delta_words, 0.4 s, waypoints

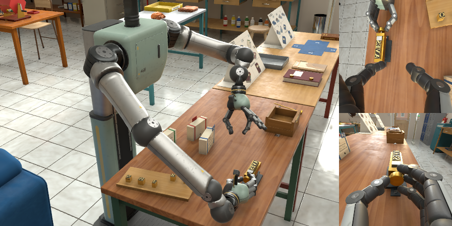R 258 855 1099, 49 16 86, 87 -11 -48, 23, tips 0 -19 144, 23 12 144, 0 21 147, -23 10 144. L 252 738 1272, -7 82 -57, -84 26 48, 38, tips 0 29 145, 23 -103 129, 0 -27 147, -23 -102 129. Base. Camera 1714, -1 46 89, 100 3 0

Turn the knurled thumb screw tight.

R right 1 tipaway 26 cw 8 tipleft 45 close 14t500504499i500503500m500492497r500501501 L right 0 tipaway 0 close 1t500501500i500500500m500500500 B500500500
